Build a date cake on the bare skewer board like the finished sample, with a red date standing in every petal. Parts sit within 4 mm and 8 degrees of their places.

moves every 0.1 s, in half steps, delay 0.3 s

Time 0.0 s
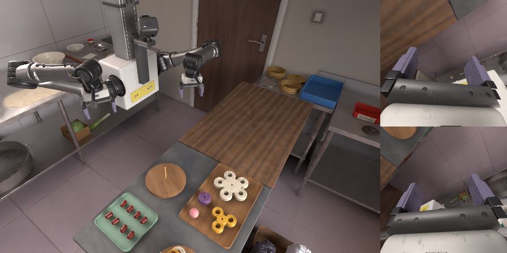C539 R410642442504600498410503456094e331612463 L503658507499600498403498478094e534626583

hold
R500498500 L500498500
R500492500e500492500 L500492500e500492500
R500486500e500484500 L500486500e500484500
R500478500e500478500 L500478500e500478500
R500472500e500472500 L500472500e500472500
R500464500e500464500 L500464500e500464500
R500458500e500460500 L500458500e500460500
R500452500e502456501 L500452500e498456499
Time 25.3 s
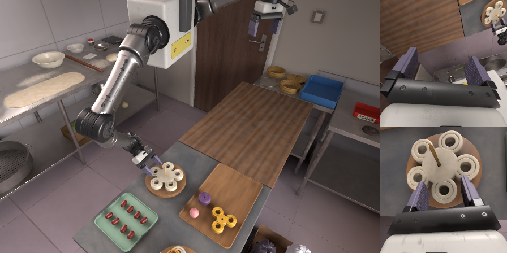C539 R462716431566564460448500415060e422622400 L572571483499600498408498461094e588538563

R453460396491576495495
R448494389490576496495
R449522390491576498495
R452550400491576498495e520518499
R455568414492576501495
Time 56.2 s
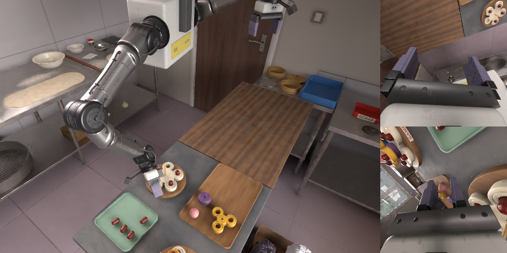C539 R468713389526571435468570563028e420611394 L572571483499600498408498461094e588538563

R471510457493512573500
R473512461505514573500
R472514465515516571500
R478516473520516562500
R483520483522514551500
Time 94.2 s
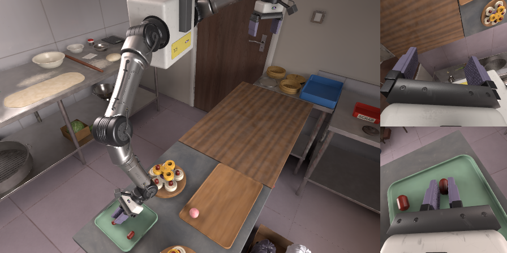C539 R427728371433550446437500578019e437626396 L572571483499600498408498461094e588538563

R503470503489502485500
R507456504479502472500
R519450511470504455500
R532448525466506442500e472442481
R541448535467508434500
R550454543472512428500
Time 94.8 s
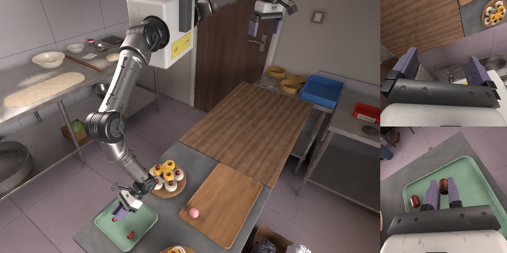C539 R429719373443555439441525577019e431616393 L572571483499600498408498461094e588538563

R553460549479514426500
R558466552486516424500
R561472555492520424500
R564476561500522426500
R567478563507524427500
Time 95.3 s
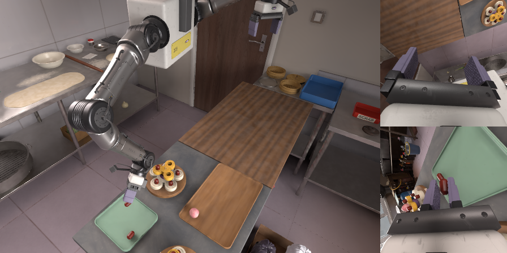C539 R441708383473565430477567571019e425606390 L572571483499600498408498461094e588538563

R567482566515528428500
R567486569523530430500
R569490573529534435500
R569494573535536441500
R565500569537534450500e509518502
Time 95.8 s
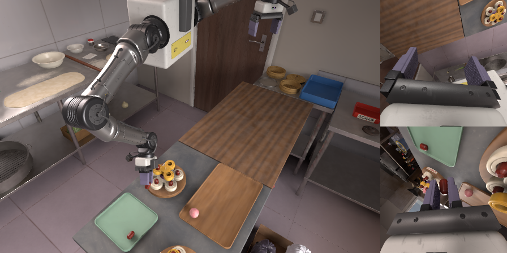C539 R459702400506577436541557572019e422603390 L572571483499600498408498461094e588538563

R555506558534530461500e510522504
R540512540525524474500e509522505
R522516527519516484500
R509510511509508492500
hold
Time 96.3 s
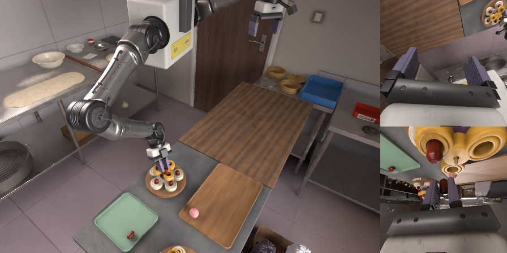C539 R476702419528586457579505561019e424608392 L572571483499600498408498461094e588538563

hold
hold
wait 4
R499512502
R499520502
R499520502
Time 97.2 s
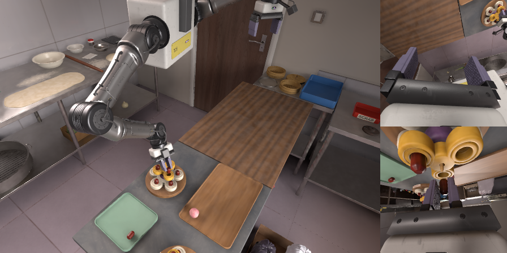C539 R478703420529586459581500558019e424609392 L572571483499600498408498461094e588538563

R500514500500500500509
R501508498
hold
hold
R500500500
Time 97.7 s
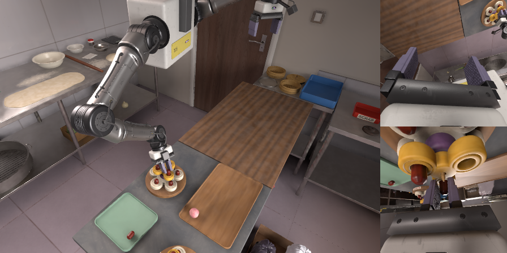C539 R477707420529586459581500558024e425612393 L572571483499600498408498461094e588538563

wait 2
R498484496499498502500
R495470490495492506500
R486472470481480516500
R476484448472468526500
R468492430466460537500
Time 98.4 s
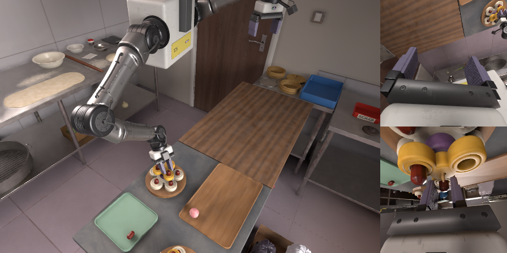C539 R477705420529586459581501559028e424610392 L572571483499600498408498461094e588538563

R463496423463458542500
R463500423464458548500
R465504425467460553500
R463506426472462557500
R462508428475464560500
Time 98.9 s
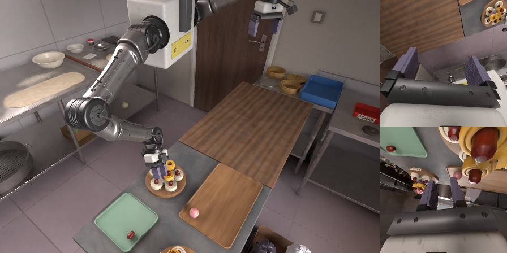C539 R470702404520580443551541576028e423603390 L572571483499600498408498461094e588538563

R464510429479468561500
R467512432484470565500
R465516433489472567500e518510497
R465518433494474569500e521512497
R467520434498476570500
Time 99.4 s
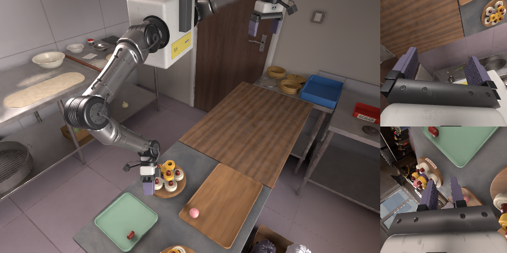C539 R460704384500570429492571570028e425603389 L572571483499600498408498461094e588538563

R467524440502478571500
R468528446505480571500
R469532450511482570500
R477536459515486563500
R482538472515488553500
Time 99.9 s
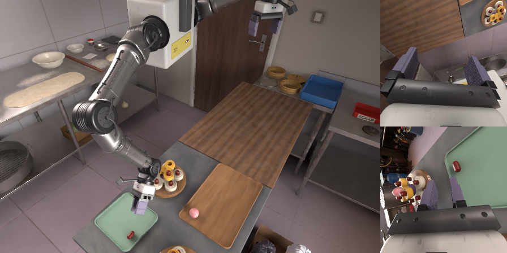C539 R450710366474559424435548559028e431609390 L572571483499600498408498461094e588538563

R491532487513492540500
R497522495509496526500
R498510499505498512500
hold
R500500500
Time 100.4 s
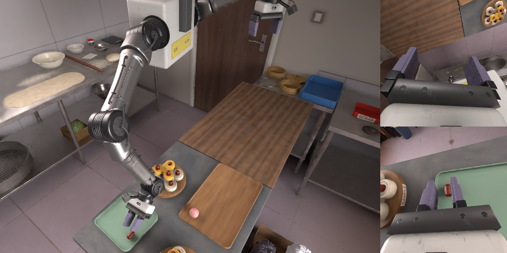C539 R445718358456551426416506554028e437618392 L572571483499600498408498461094e588538563

hold
hold
hold
R500510500500500500497
R500522500
R499530502
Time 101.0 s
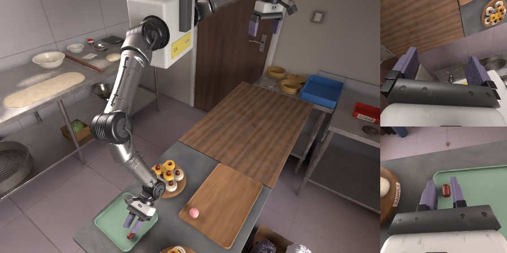C539 R445719357454550427415500553028e439619392 L572571483499600498408498461094e588538563

R499530502
R500524500
R500518500500500500497
R500510500
R500504500500500500497
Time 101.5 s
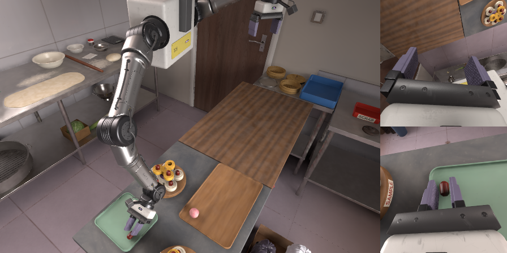C539 R445726357454550427415500553025e441625395 L572571483499600498408498461094e588538563

hold
R500502500500500500497
hold
R500502500500500500497
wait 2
R502486501498500493497e496482489
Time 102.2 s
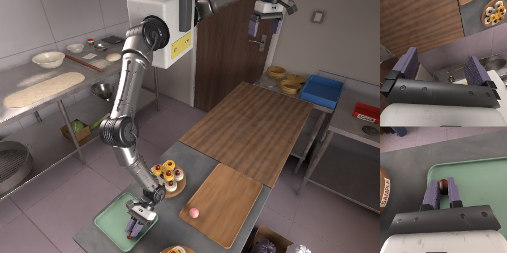C539 R445728357453550427416500554019e442627396 L572571483499600498408498461094e588538563

R503466503494500482500
R506446505490500465500
R508434515486502449500
R518428534487506433500
R528428553490508426500
R533436568497512424500
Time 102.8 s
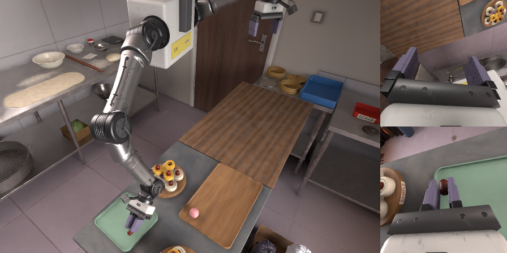C539 R446717359466555423419524553019e435615391 L572571483499600498408498461094e588538563

R536444581504514422500
R541454591511516423500
R541464596519518426500
R543472603526522430500
R542480608532524432500
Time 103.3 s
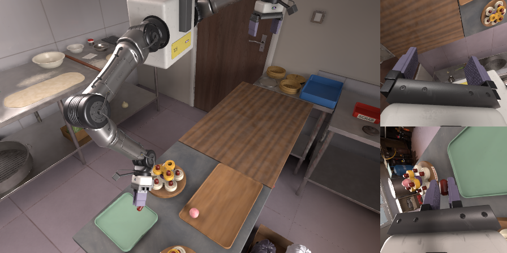C539 R455701379501566425461569561019e423599389 L572571483499600498408498461094e588538563

R544486612539526436500
R547492614544530443500
R547500617549534450500e509532505
R544510620552534455500e512544508
R539520608548534465500e515552510
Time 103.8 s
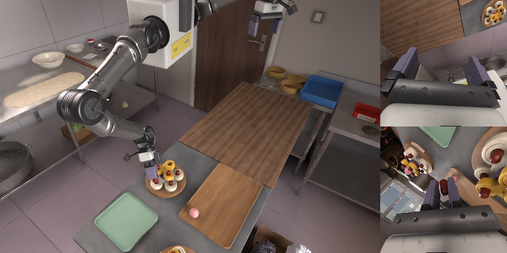C539 R467695408529578444519552583019e421598390 L572571483499600498408498461094e588538563

R532530591545532475500e513556516
R523534559534524485500
R509532532523514491500
R502518513512508495500
hold
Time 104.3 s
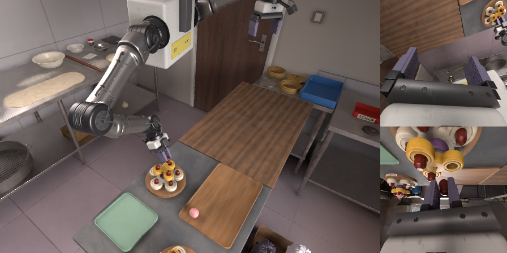C539 R477700433540585467553508585019e424610392 L572571483499600498408498461094e588538563

hold
hold
R500510497
R500522497499498502500
R500522500
R499516502500500500509
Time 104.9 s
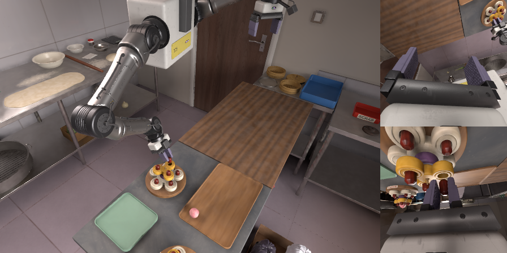C539 R477703435541587472557500582019e425614394 L572571483499600498408498461094e588538563

R500510500
R500504500
hold
hold
hold
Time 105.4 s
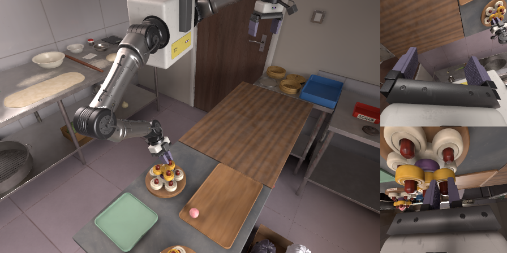C539 R477708435541587472557500582021e425616395 L572571483499600498408498461094e588538563

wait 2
R500484500499496502500
R501468498495488503520
R505460491486470504500
R510460485476452506500
R518462473468440509500
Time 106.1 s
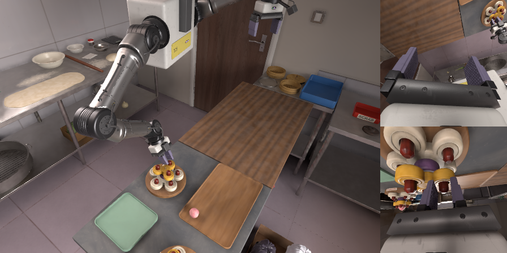C539 R477705435541587472555501584028e425614394 L572571483499600498408498461094e588538563

R524466463464436511500
R528474455464432511500
R529482451462432510500
R530490450460434510500
R532494451458434509500
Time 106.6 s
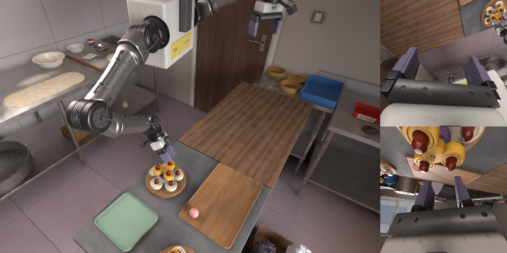C539 R482695429549583472507528596048e424603390 L572571483499600498408498461094e588538563

R532498451458434509500
R530502450457434507500
R530506450455436509500
R532508451454438508500
R532510451455438506500
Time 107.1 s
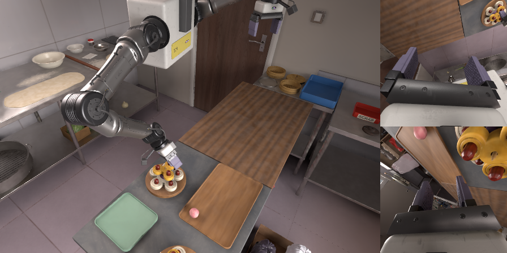C539 R490693415558577475450558564048e424597388 L572571483499600498408498461094e588538563

R529512451452438506500e515500495
R529514451451440505500
R531518452451440505500
R528522455449442504500
R528522455448442502500
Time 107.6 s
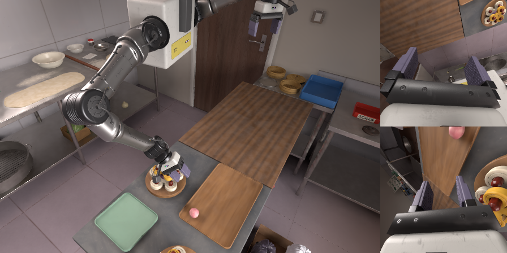C539 R498696401567571479427568496048e427597387 L572571483499600498408498461094e588539563

R527526457449442501500
R527532457448444500500
R524538463445444500500
R522540469446446498500
R517540475450452497500
